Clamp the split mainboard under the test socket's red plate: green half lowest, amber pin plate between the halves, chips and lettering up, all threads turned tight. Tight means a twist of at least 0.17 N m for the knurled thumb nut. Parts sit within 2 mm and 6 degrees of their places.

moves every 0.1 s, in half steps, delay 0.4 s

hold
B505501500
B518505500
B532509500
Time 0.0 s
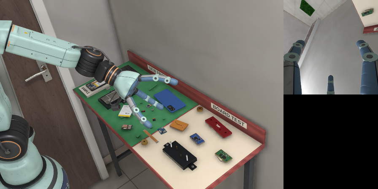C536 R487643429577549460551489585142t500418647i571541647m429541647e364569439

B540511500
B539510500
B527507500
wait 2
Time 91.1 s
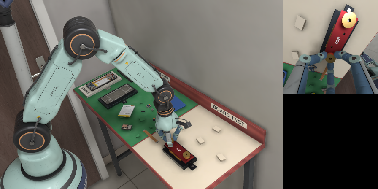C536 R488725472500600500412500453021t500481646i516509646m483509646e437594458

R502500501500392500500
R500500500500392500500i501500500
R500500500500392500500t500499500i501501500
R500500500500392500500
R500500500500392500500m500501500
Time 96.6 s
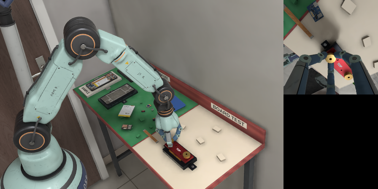C536 R488725472500600500570500428021t500482646i516509646m484510646e437594458

R498500499500608500500
R497500501500608500500
R497500501500606500500
R499500502500590500500i482492491
R499500502500568500500
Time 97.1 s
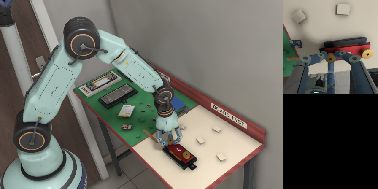C536 R488725472500600500473500404021t500482646i516509646m484510646e437594458

R499500502500538500500
R499500502500514500500
hold
hold
R499500502500492500500t500509496i486494493m511493495
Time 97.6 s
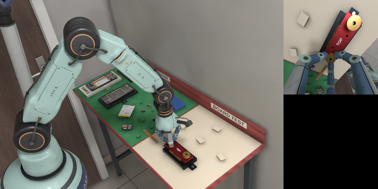C536 R488725472500600500412500453021t500482646i516509646m484509646e437594458

R499500502500484500500t500503499i495498498m504498499
R499500502500468500500t500499500i501500500m499501500
R499500502499446502500t500497500i503501500m498502500
R499500502499420502500
R500500500500402500500
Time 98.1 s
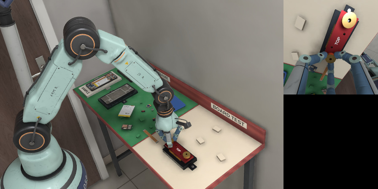C536 R488725472500600500412500453021t500482646i516510646m484509646e437594458

R500500500500392500500
R500500500500392500500t500499500i501501500m499500500
R500500500502390501500
R500500500502392501500
R500500500500390500500t500499500i501500500
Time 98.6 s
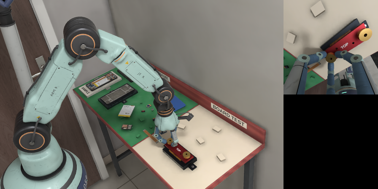C536 R488725472500600500461500408027t500478646i518511646m481511646e437594458

R500500500500390500500
R500500500500392500500m499501500
R500500500500390500500
R500500500500394500500
R500500500500392500500
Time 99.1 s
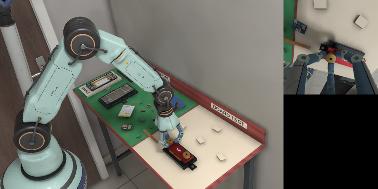C536 R488725472500600500559500419029t500477646i520512646m481511646e437594458

R500500500500390500500
R500500500500392500500
R500500500500392500500
R500500500500390500500
R500500500500392500500
